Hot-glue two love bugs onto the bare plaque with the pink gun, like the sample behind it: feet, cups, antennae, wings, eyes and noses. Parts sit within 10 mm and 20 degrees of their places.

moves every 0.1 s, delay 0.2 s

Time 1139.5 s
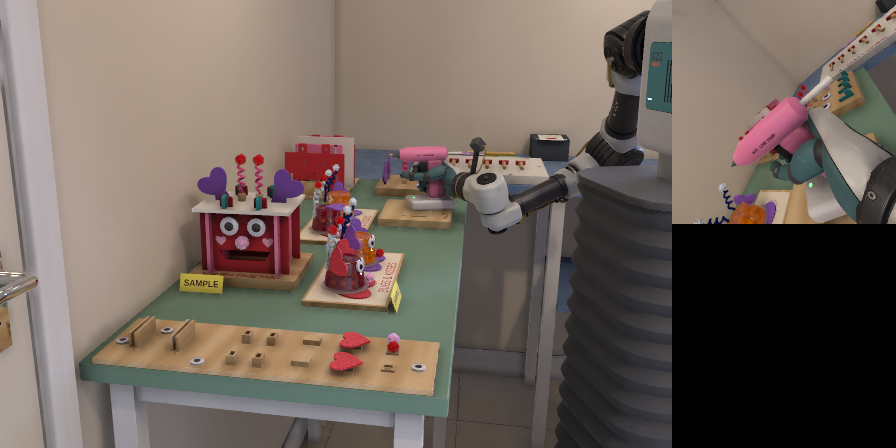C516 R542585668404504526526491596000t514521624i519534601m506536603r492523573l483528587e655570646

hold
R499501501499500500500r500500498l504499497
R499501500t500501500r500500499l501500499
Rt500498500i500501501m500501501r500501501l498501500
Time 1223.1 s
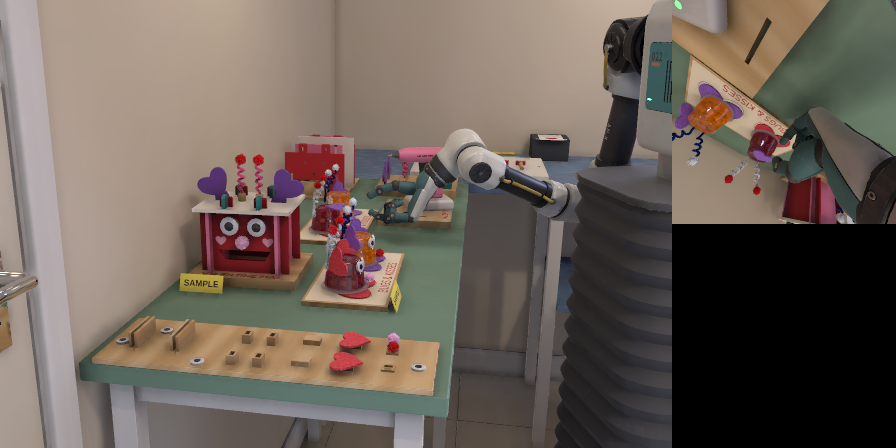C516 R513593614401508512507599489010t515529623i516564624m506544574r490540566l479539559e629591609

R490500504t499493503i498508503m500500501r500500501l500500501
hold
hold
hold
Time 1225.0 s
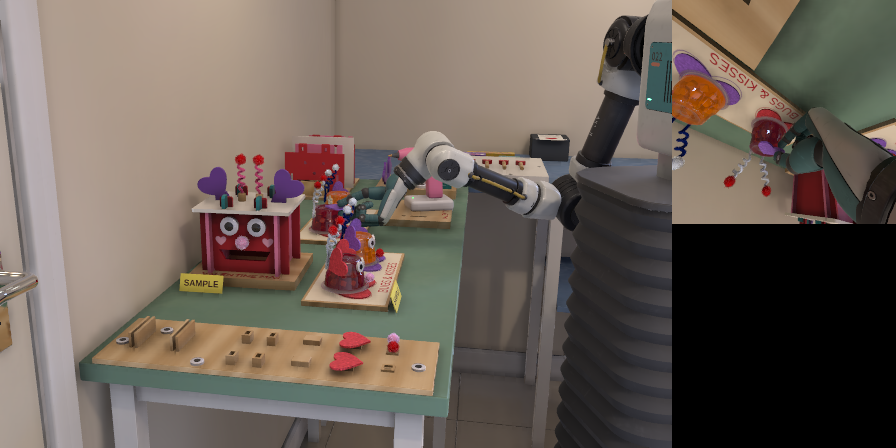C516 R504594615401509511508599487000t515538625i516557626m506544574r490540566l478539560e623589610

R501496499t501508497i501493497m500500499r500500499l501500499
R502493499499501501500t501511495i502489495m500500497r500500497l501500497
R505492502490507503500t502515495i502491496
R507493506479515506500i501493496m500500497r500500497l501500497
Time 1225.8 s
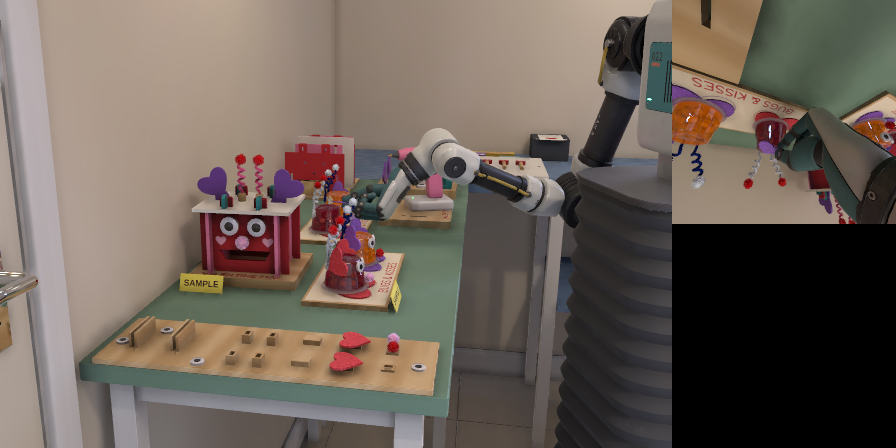C516 R506591619405508530494591458000t515542624i516554626m506544570r490540561l479539556e626589614

R497492521453528510500i502488495m500500497r500501497l500501498
R494493522452527509500
R491493524453525509500t502510496m500500497l500501498
R490495525453523508500i502489496m500500497r499501499l500501498
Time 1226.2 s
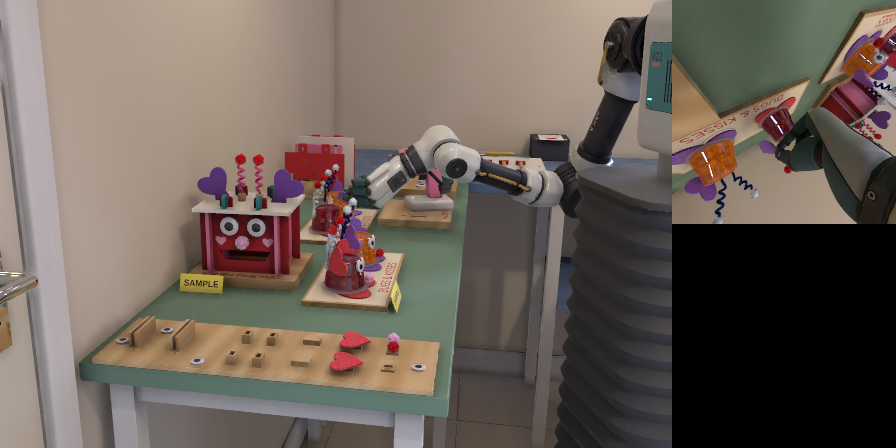C516 R506589628420522555461551423000t515542624i516554625m506544566r491540558l479540553e628586624

R489495525458519508500
R489497524464515506500
R490499521477510504500m500501499r500501499
R491501517489505502500
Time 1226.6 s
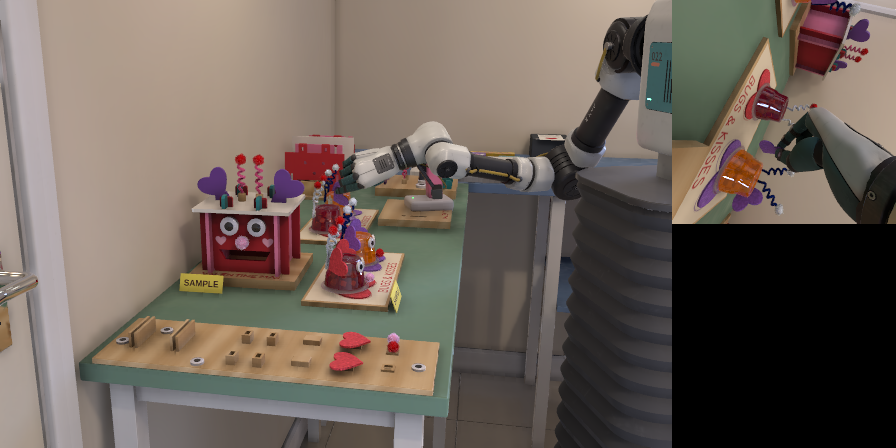C516 R503589638432548555436499423000t515542624i516554625m506544563r490541557l478541551e627579637

R495502512
R499501508
hold
hold
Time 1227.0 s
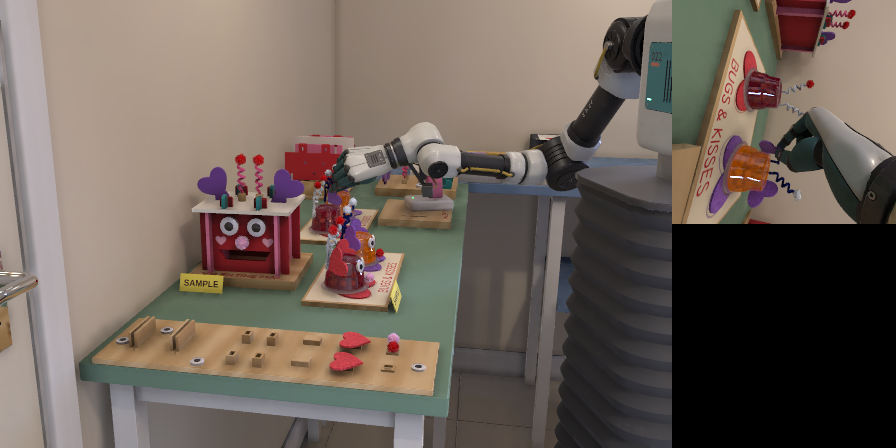C516 R500590644435555552432486428000t515542624i517554625m506545563r490542556l478541551e626575642

hold
R501498500501500500500t501507498i501491497r500501499
R501498500502500498500t501505499i501493498r500501500
R501498500503500497500t501504499i501494498m500500501l500500501
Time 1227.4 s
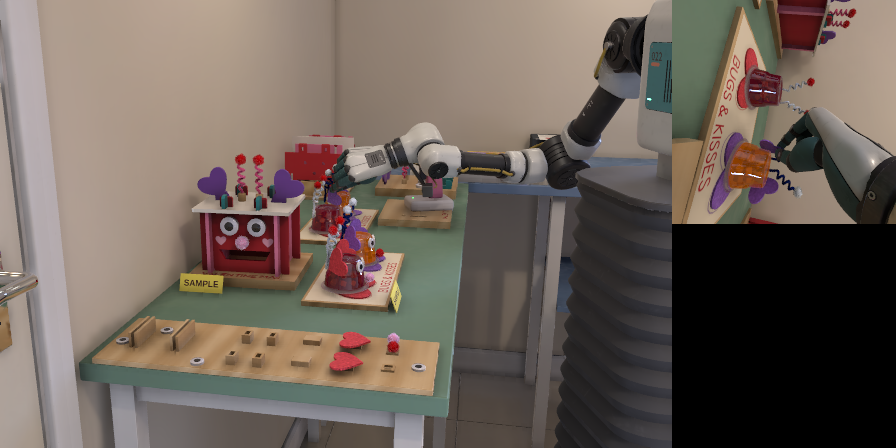C516 R500590645434555552432486428000t515542624i516554625m506545563r490542556l478541551e626574642

Ri501496499m500499502r500500502
Rt500504499m500499503r500499503l501499502
Rt500503499i500497499m500499504l501499503
Rr500499503
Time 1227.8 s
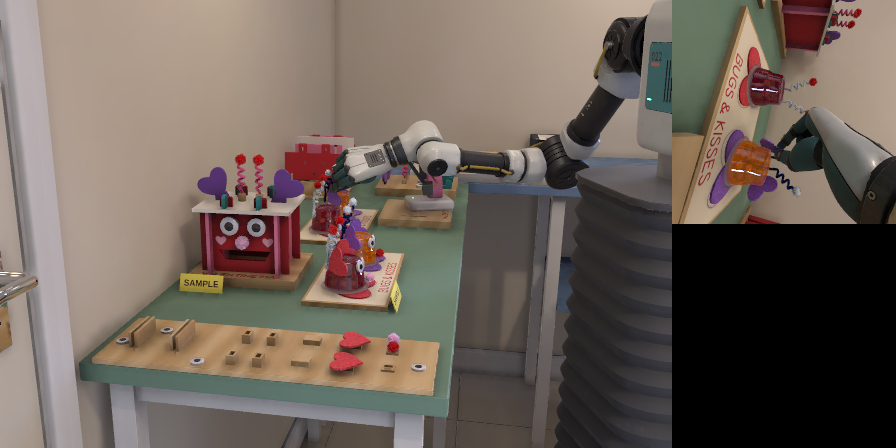C516 R500590645436555553431490428000t516541625i516555626m506544564r490543557l478541552e625574642

Rm500500503l500500502
Rr500499502
Rt500503499m500500502l500499501
Rl501499501
Rm500500502r500500501
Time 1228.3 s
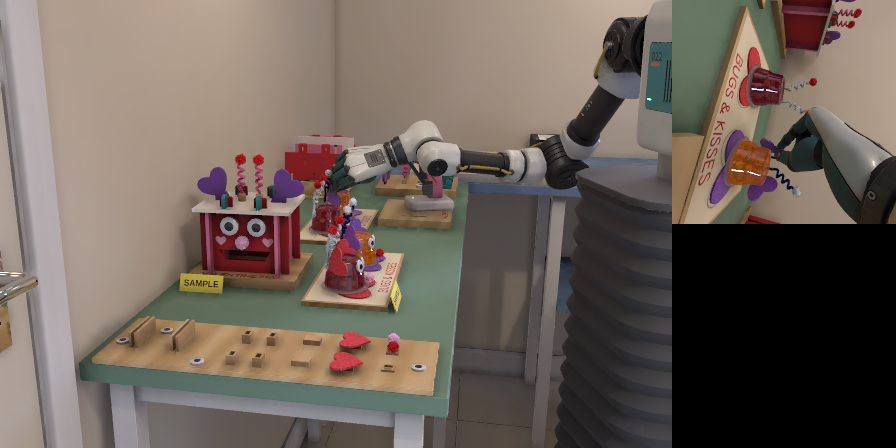C516 R500590645436555553431490428000t515540625i516555626m506544569r490541562l479539556e625574642

Ri500497499
Rl500500501
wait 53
R501498498
hold
hold
hold
hold
hold
hold
hold
hold
R501497499
hold
hold
hold
hold
hold
Rt500502499i500499499
Rt500501500i500499500
Rt500498500i500502500
Rt500496500i500504500
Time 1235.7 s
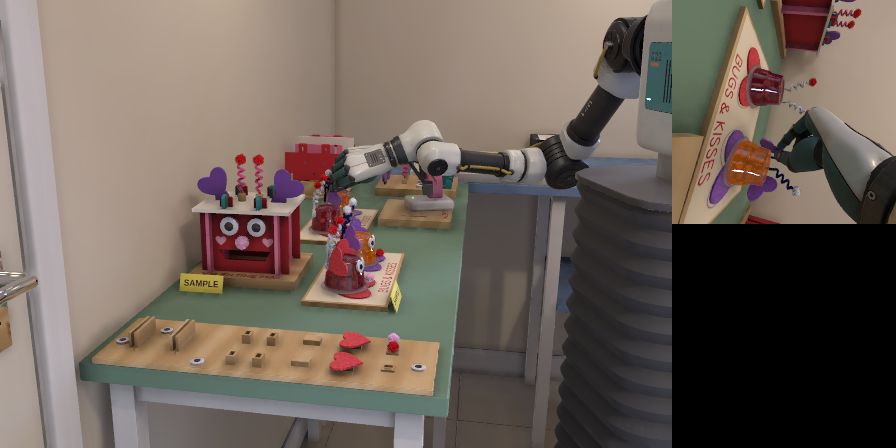C516 R500590645436555553431490428000t515540625i516555625m506544571r490541562l479539557e625574642

Rt500492500i499508500r500500501
Rt500493500i499506500m500500502r500500502l500500502
Rt500496500
Rm500500502r500500502
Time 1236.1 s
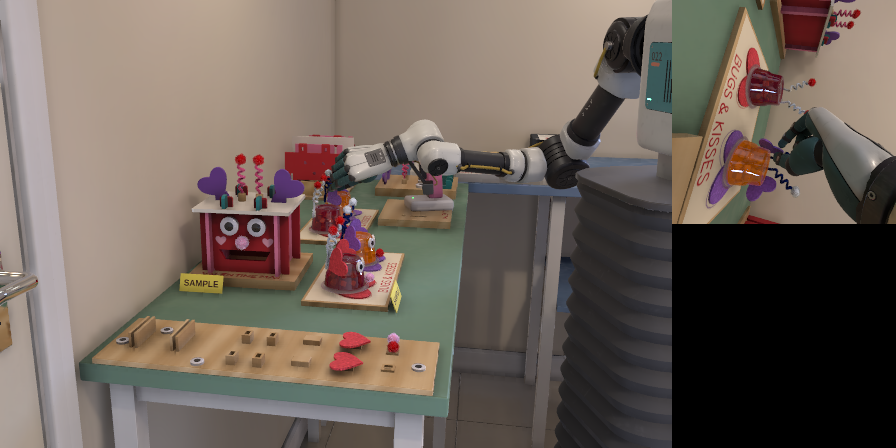C516 R500589645436555553431490428005t515533625i516562626m506544571r490541563l479539557e625574643

Rm500500502l500500501
Rr500499501
hold
Ri500499500r500500501
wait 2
R504495497
R508491494
R513485490
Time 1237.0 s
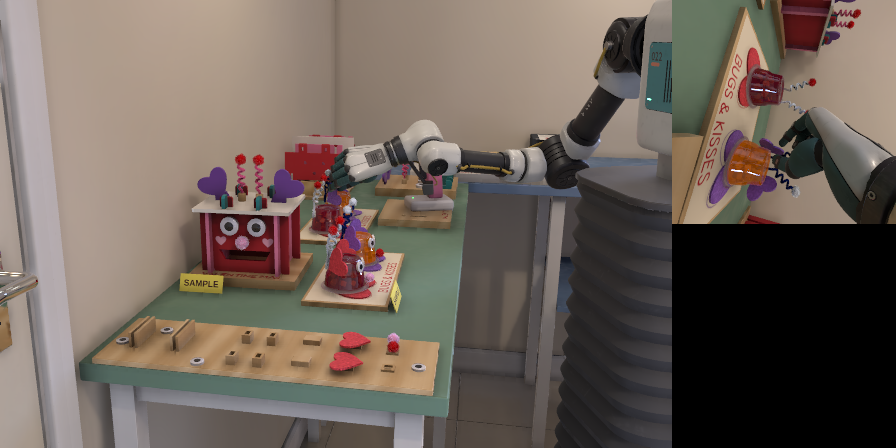C516 R500590645436555553431490428006t515532625i515562626m506544574r490541566l478539559e626574643

R515481488
R515481488
R512484490
R507490493
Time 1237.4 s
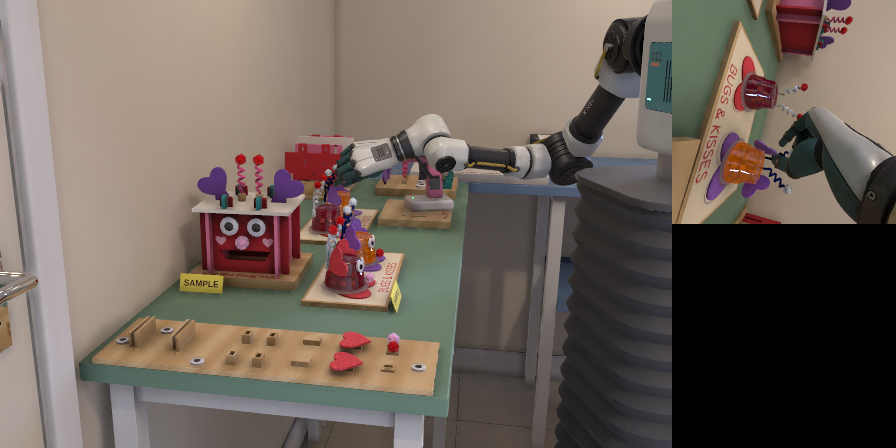C516 R504585642436555553431490428006t515532625i515561626m506544574r490541566l478539559e628572646

hold
hold
hold
R502494500494499495500t500491500i500509500
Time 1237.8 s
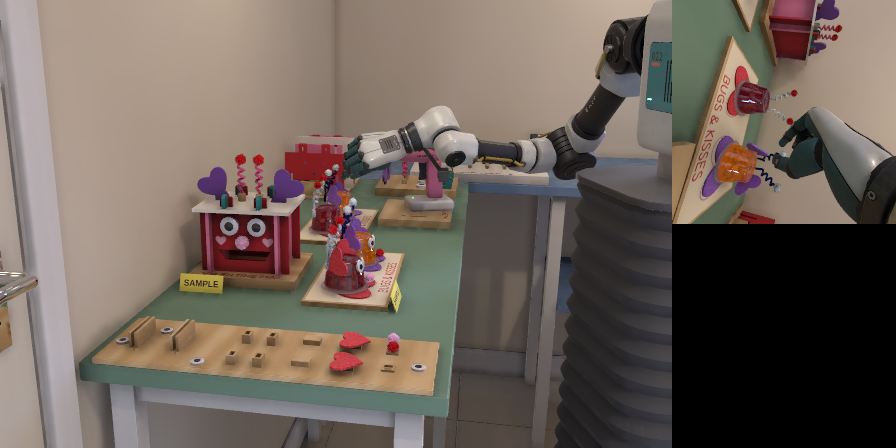C516 R508581640436555553431490428006t515532625i515561626m506544574r490541566l478539559e630570648

R505489499488498488500t500480500i500521500
R512485493482497480500t500481500
R520486483479496474500
R529489469478496470500
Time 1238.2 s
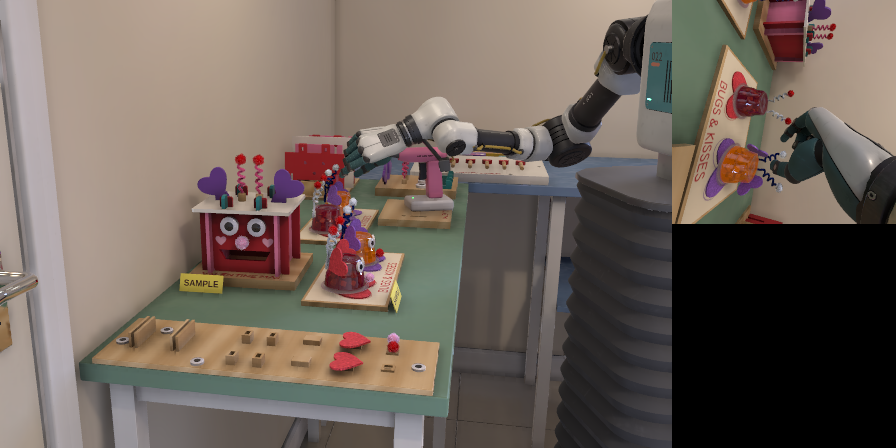C516 R510579639443570544432490428031t515515625i515579626m506544574r490541566l478539559e628558658

R535493458479495469500
R539496449480494471500
R539496447482492474500
R538494445483489478500
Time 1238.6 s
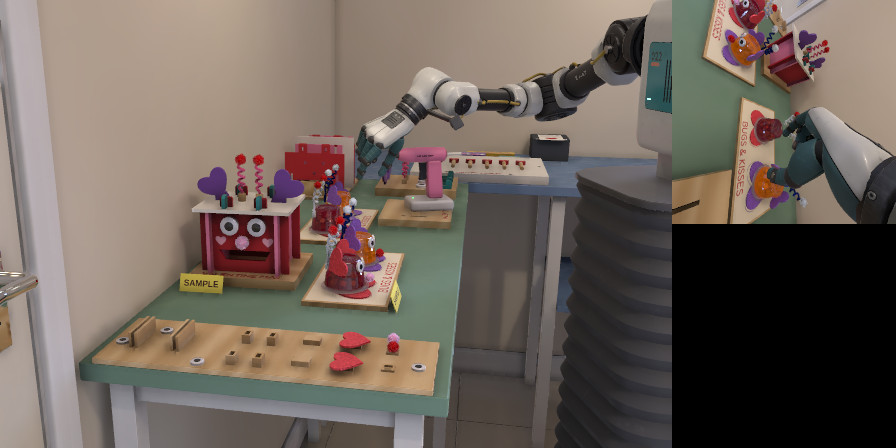C516 R521578627469592522433495426037t515511625i515582626m506544574r490541566l478539559e624541667

R536492445483487481500
R534487446484486483500
R531484450485486484500
R524484462488488487500
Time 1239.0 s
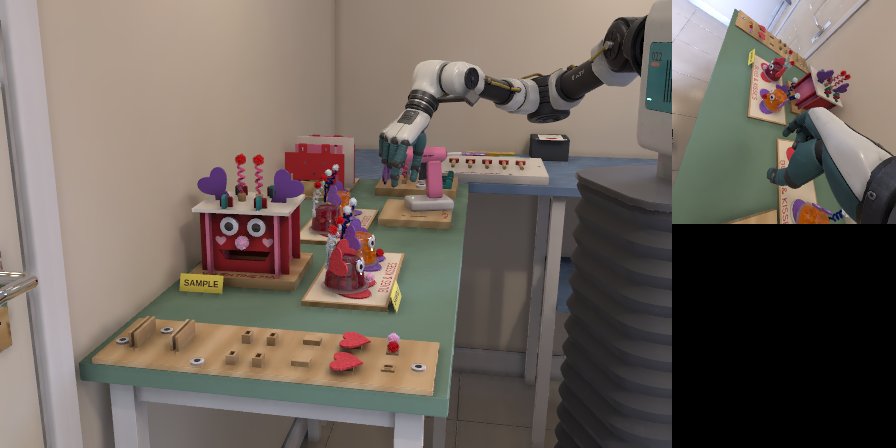C516 R536576607495600499442497418038t515511625i515582626m506544574r490541566l478539559e621542666

R517488474491491490500
R509492487495495494500
R503496494
hold
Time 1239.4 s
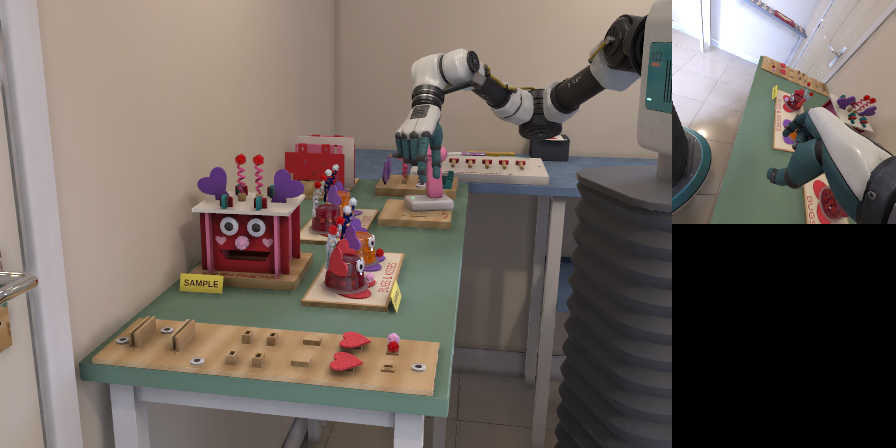C516 R546571593513598485454493411038t515511625i515582626m506544574r490541566l478539559e615551659

hold
hold
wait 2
R499499498
hold
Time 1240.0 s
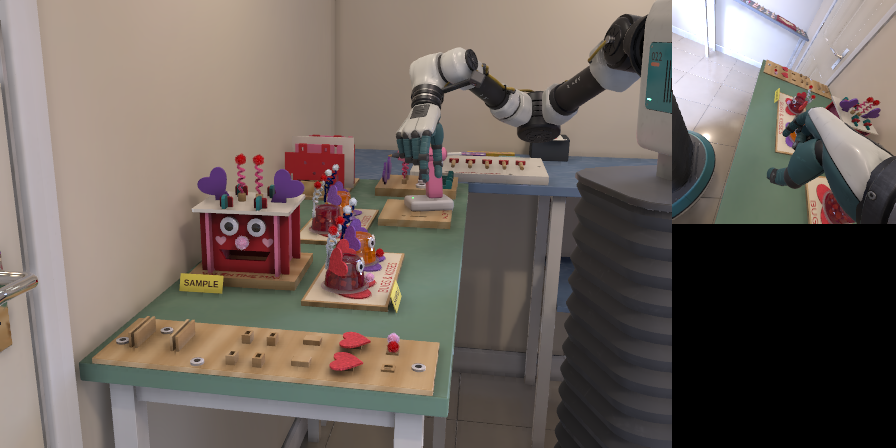C516 R546571593514598485454493411038t515511625i515582626m506544574r490541566l478539559e615551659

hold
hold
hold
B504503503
B510509508
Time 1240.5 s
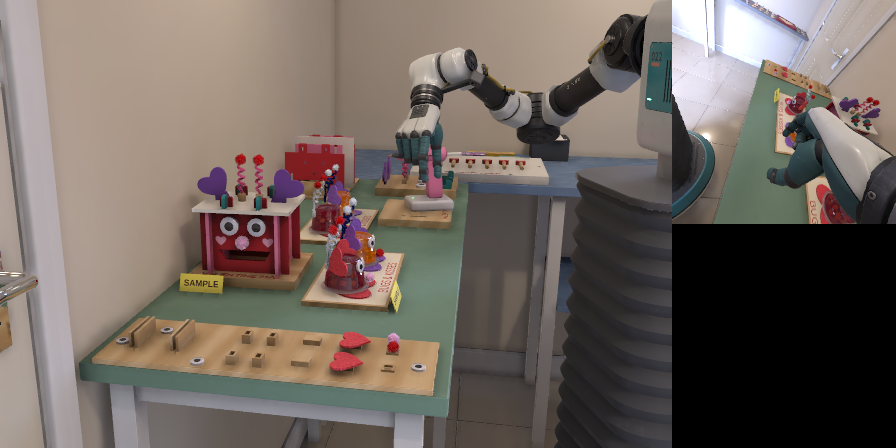C516 R546571593514598485454493411038t515511625i515582626m506544574r490541566l478539559e614552658

R499499497 B519516514
B526522519
B533529524
B538534528
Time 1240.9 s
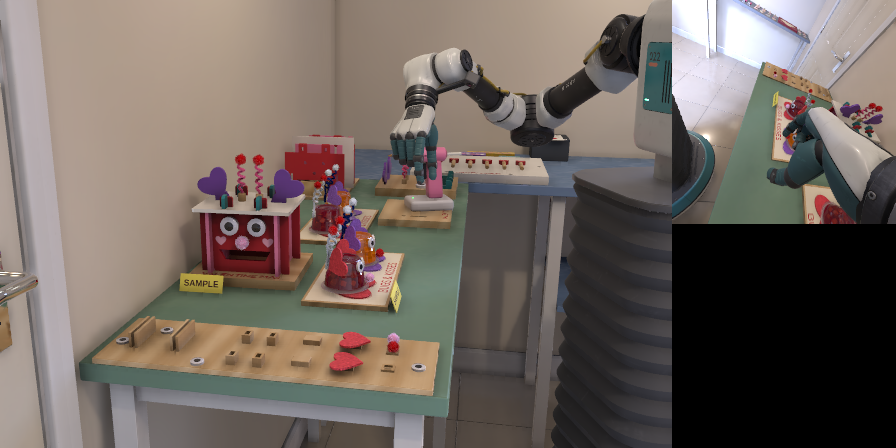C516 R541571586514598485457492410038t515511625i515582626m506544574r490541566l478539559e609553653

B543538532
B547542535
B549544537
B551546539
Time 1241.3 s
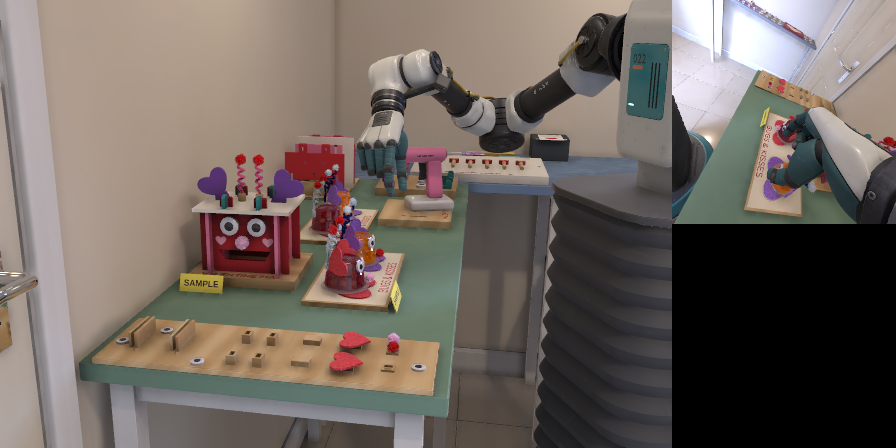C516 R525571559515598486464493407038t515511625i515582626m506544574r490541566l478539559e588553634

B551546539
B550545538
B548544536
B544540534
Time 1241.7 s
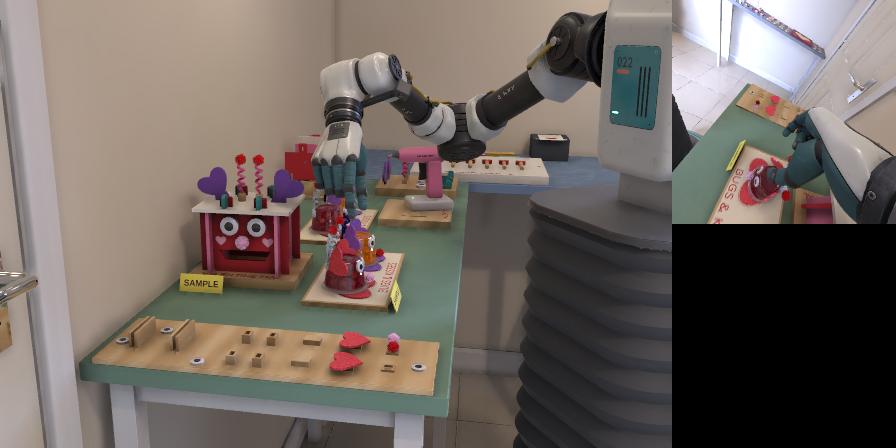C516 R506571523517598488475493404038t515511625i515582626m506544574r490541566l478539559e562553606

B540536530
B535531526
B529525521
B521518516
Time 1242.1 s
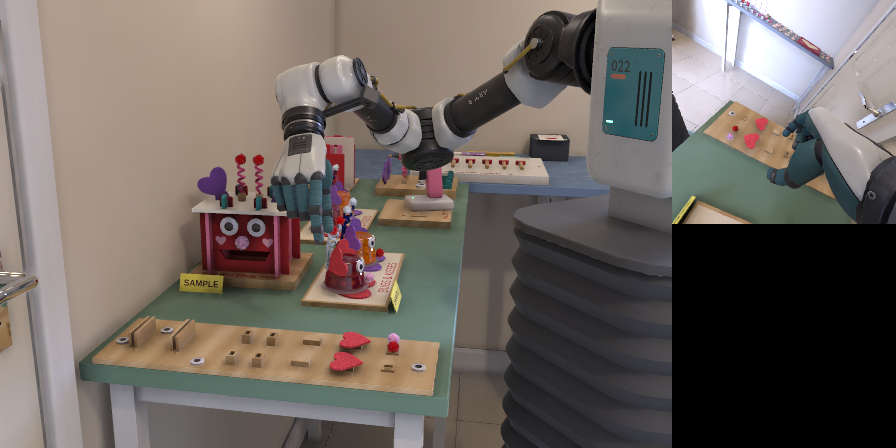C516 R494571488518598490485493401038t515511625i515582626m506544574r490541566l478539559e538552572

B514512511
B507506505
hold
hold
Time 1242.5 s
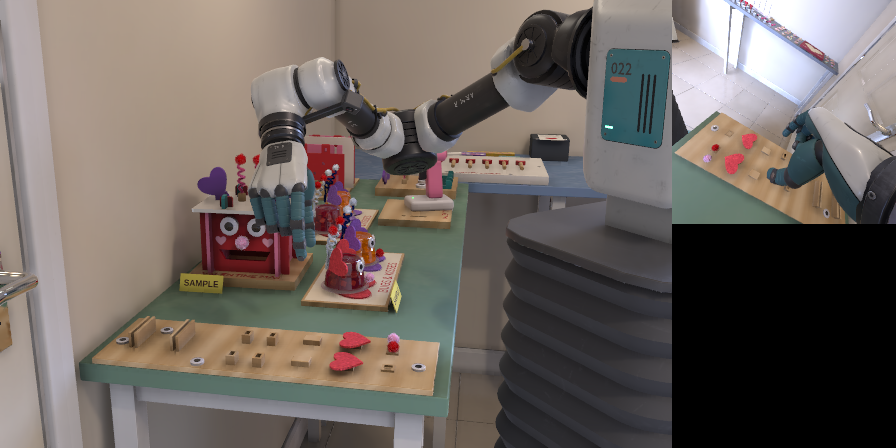C516 R490571476518598491488493401038t515511625i515582626m506544574r490541566l478539559e532551563

hold
hold
hold
hold
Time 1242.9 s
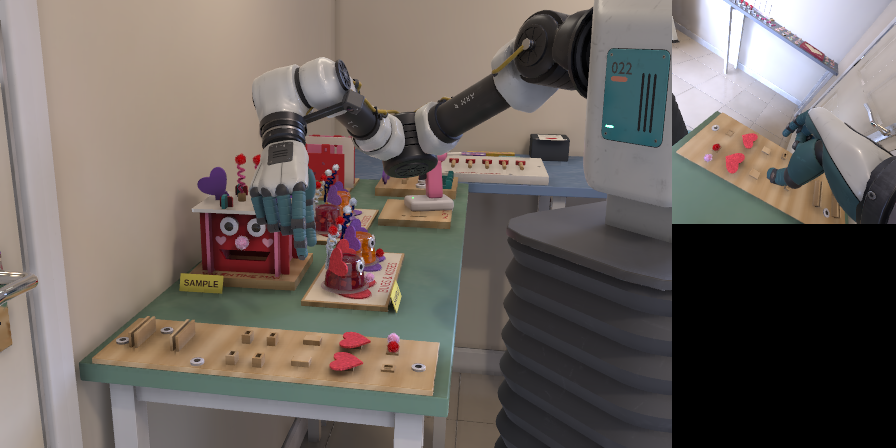C516 R490571477518598490488493401038t515511625i515582626m506544574r490541566l478539559e532552561

hold
hold
R505512500501501496500
R509527501501503491500
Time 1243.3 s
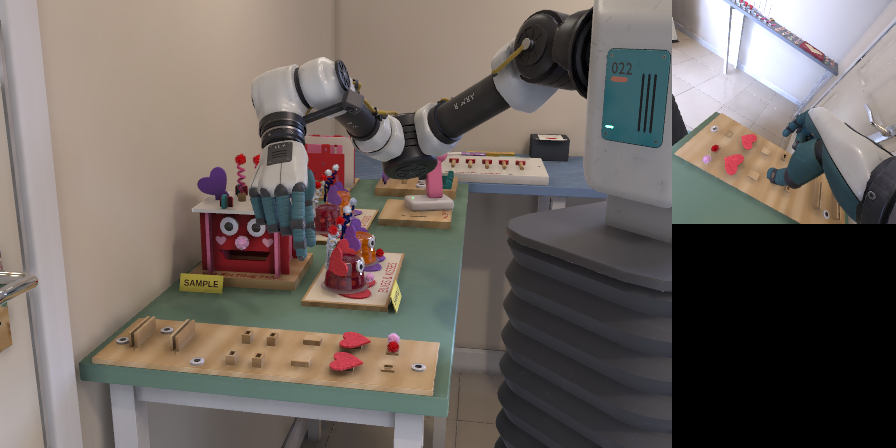C516 R490571476518598491488493401038t515511625i515582626m506544574r490541566l478539559e532552561

R515543503502504487500
R517548504502504485500
R517541504502503487500
R514529502502503491500
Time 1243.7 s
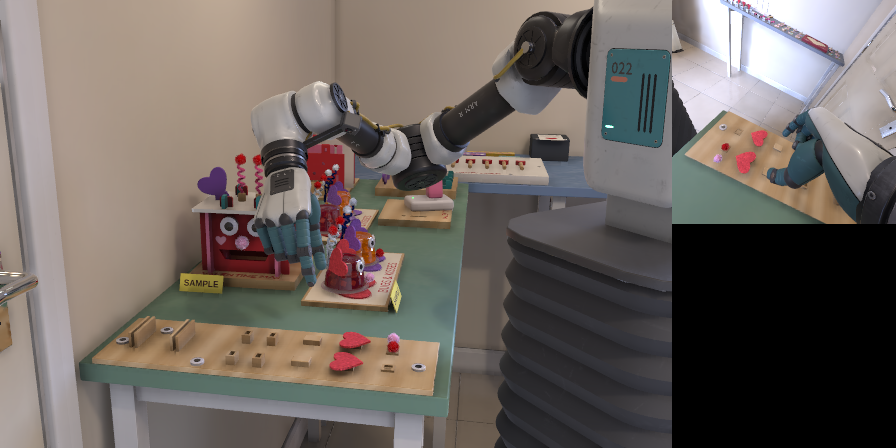C516 R494582477530595491484496401038t515511625i515582626m506544574r490541566l478539559e535557560

R508514501
R504505500501501498500
hold
R500498499500500500500
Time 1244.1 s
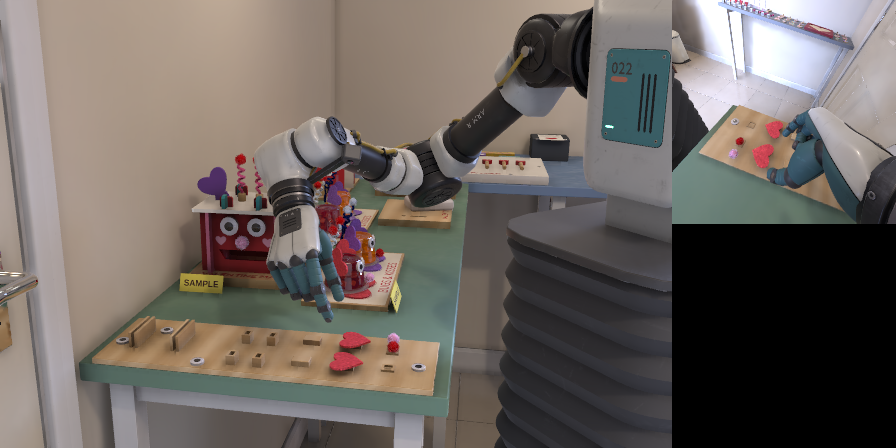C516 R499593478540591492480500402038t515511625i515582626m506544574r490541566l478539559e541564558

hold
R502503499t500504500i500497500l501500500
R507512498t500510499i500492499m500500498r500500498l501500499
R511520497t500504500i500497500m500499500r500500499l501500500
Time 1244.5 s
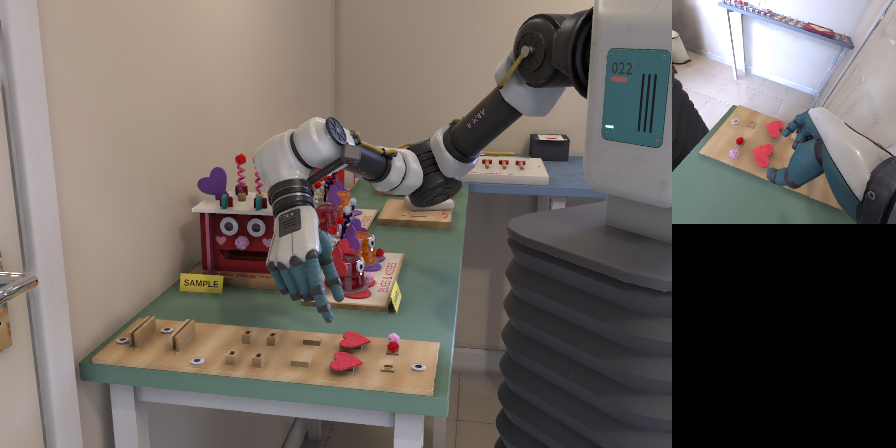C516 R499593478540591492480500402036t515512625i515582626m506544574r490541566l478539559e541564558

R512524496t500498500i500502500r499500500l500500501
R511523497m500500501r500500501
R509517498
R505510499
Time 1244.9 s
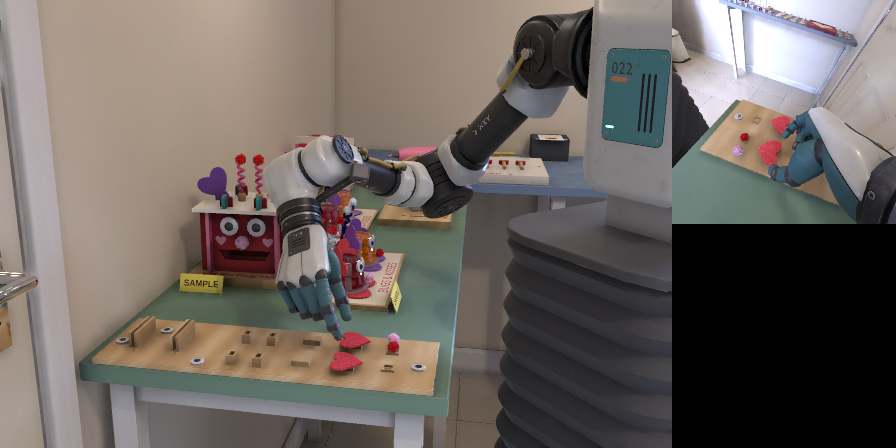C516 R502600478540591492480500402032t515515625i515580625m506543574r490540566l479539559e545568557

R502503499
hold
hold
Rt500505500i500495500
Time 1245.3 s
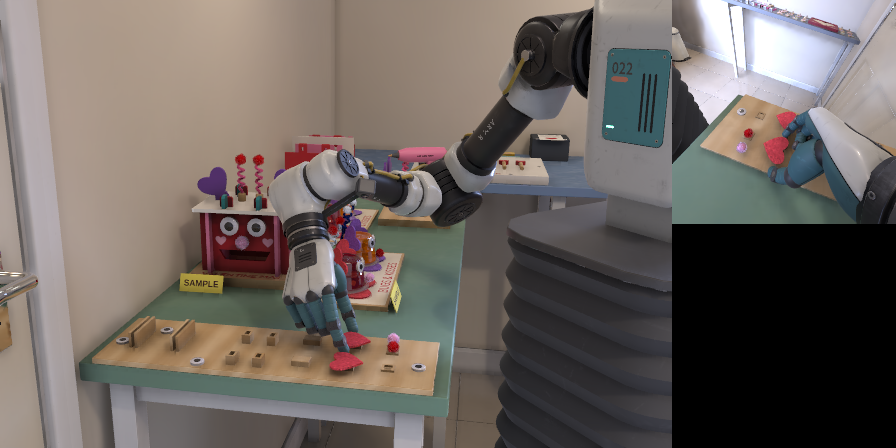C516 R504604477540591492480500402034t515513625i515581625m506544574r490541566l479539560e549571555

hold
Rt500503500i500498500
Rt500505499i500497499m500500498r500500498l500500498
Rm500500497r500500497
Ri500496500m500500497l500500497
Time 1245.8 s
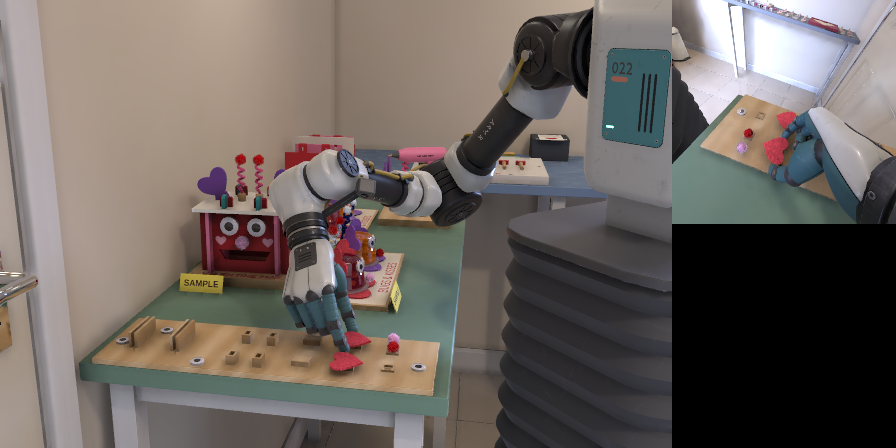C516 R504604477540591492480500402029t515517625i515577625m506544574r490541566l479539559e549571555

Rm500500497r500500497
R501499499i500496500m500500497l501501498
Rt500504500i500495500r499501498
Rl500501499
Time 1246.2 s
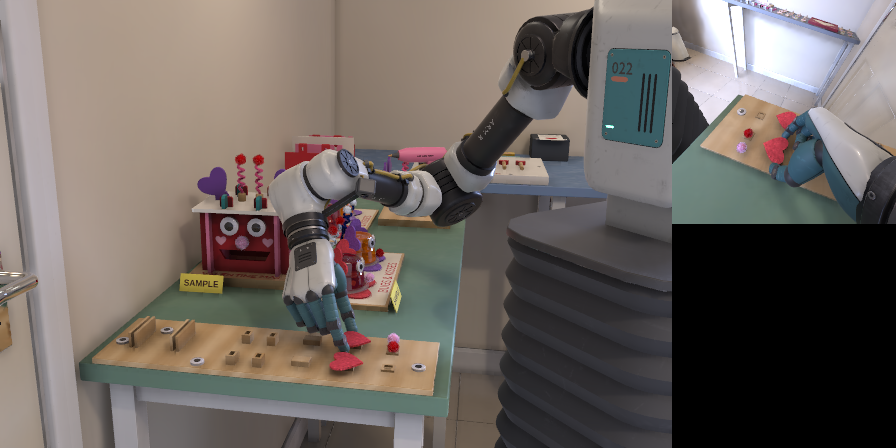C516 R504604477540591492480500402027t515518624i515577625m506544570r491540562l479540556e549571555

R501494499
R501485499
R500478499t500503500i501498500
R500476499t500502500m500500501r500500501l501499501
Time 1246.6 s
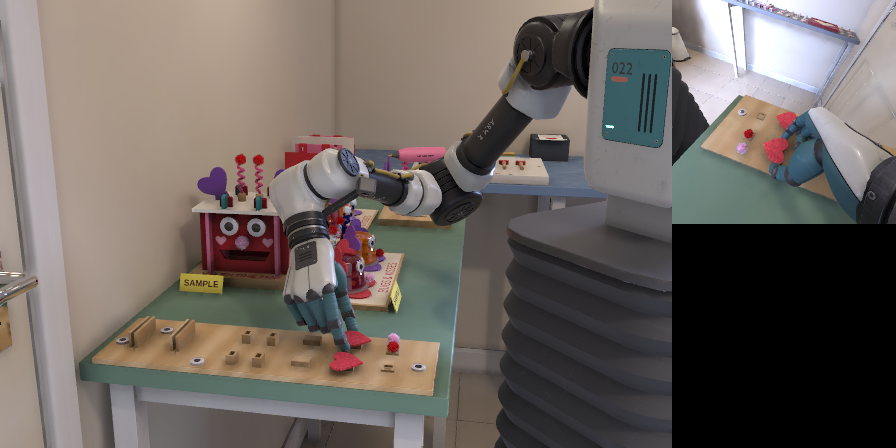C516 R504603478540591492480500402026t515518624i515576626m506544569r490541561l478541555e549571555

R500481498i500499500
Rt499501500m500500502r500499502
Rm500500502l500500501
R501499499
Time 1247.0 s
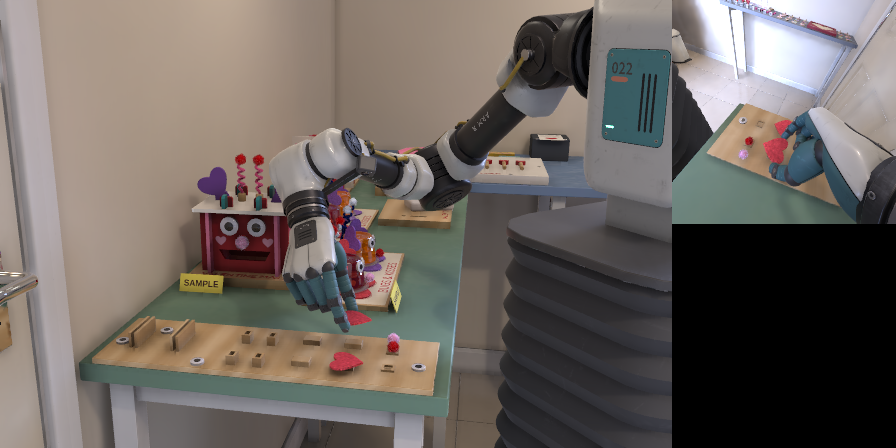C516 R504596477539592492480500402027t515518625i515576626m506544570r490541562l479540556e545565559

Rt500501500m500500501r500500501l500500501
R499497500i500499500m500500501r500500501
R492485499500504500500r500500501
R484470499499509500500m500500501l501500501
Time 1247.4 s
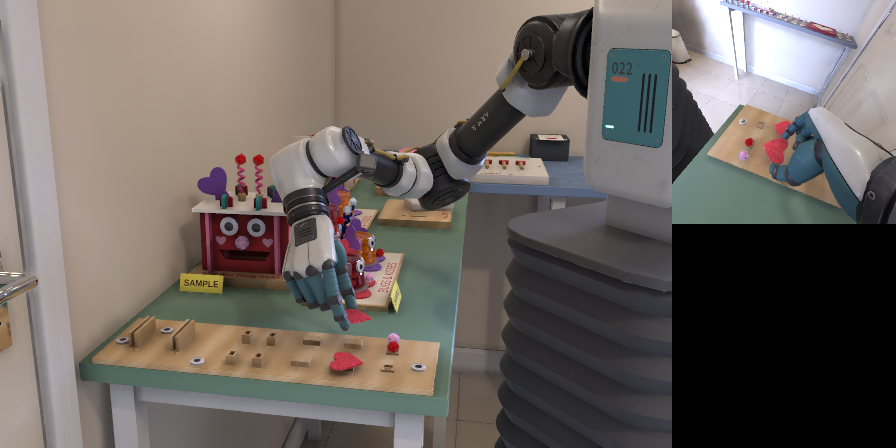C516 R504596477540591492480500402027t514518625i515576626m506544571r490540563l478540557e545565560

R477453497498515499500r500500501
R474441496498519498500
R475432494498522495500
R477431493499525492500
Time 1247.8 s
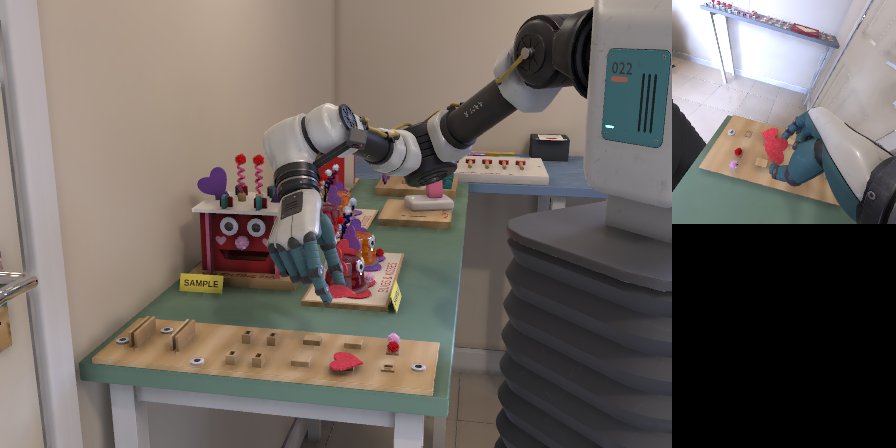C516 R498584477539591485467499405027t514518625i515576626m506544572r490540564l479540558e540556564

R479435492500530489500t501501500
R478443493501536487500
R472458497502539487500
R464473500502541488500
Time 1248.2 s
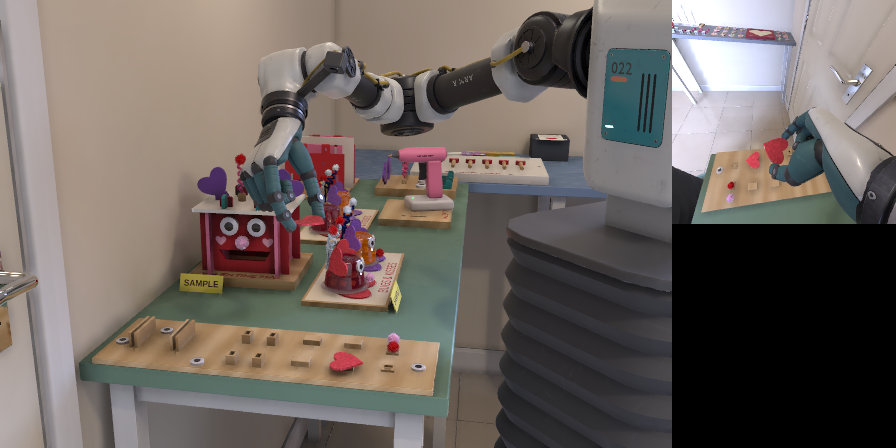C516 R489559474541587471437504422027t515518625i515576626m506544572r490540565l479540558e531536571

R456487503501540491500
R452495505501538493500
R460501505501531495500
R471503504501522496500
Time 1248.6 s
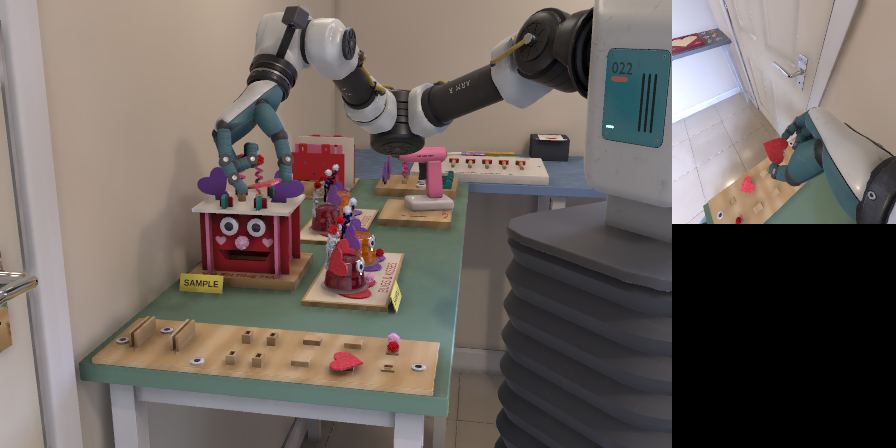C516 R474549475532582453408515464027t515518625i515576626m506544572r490540565l479540558e527542564

R486503502501512498500
R495501501
hold
R501499499500500501500t499501500
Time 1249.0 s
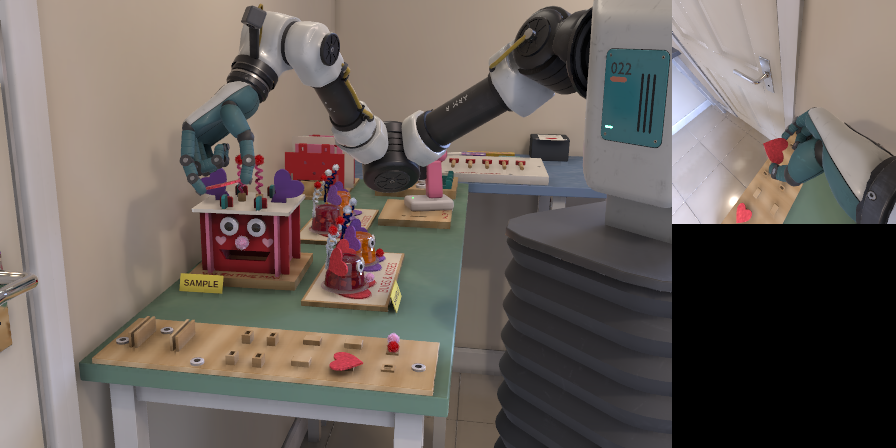C516 R464550476523581446403520489027t515518625i515576626m506544572r490540565l479540558e524555550

hold
hold
hold
B499500497
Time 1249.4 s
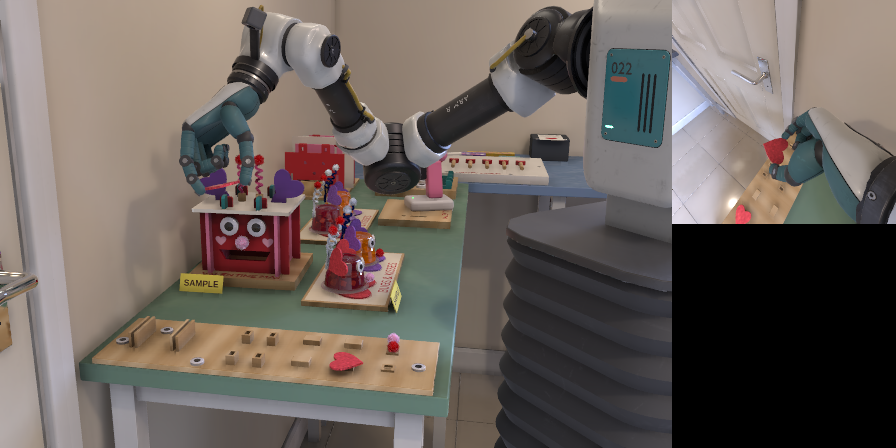C516 R464550476522581446403519489028t515517625i515576626m506544572r490540565l479540558e524556550

B496499489
B491498476
Rt501502500 B487497463
B482496451
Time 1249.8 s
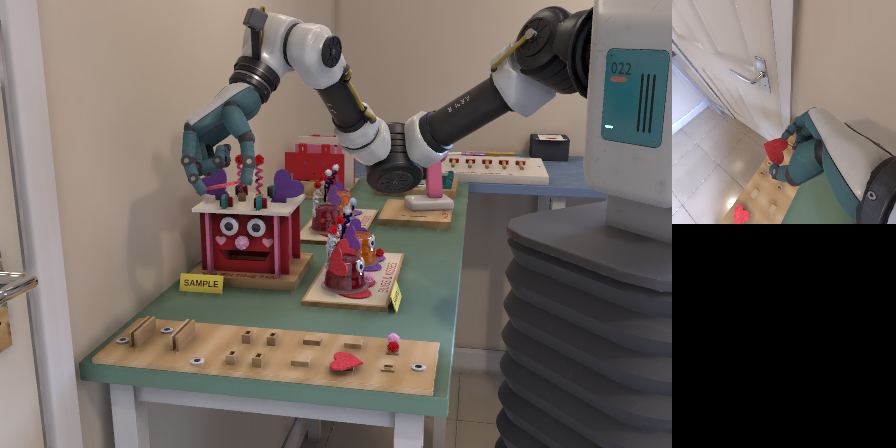C516 R464550479521581446402520491028t514517625i515576626m506544572r490540565l479540558e525556551

B478495440
Ri500499499 B475494432
B473494425
B472494421
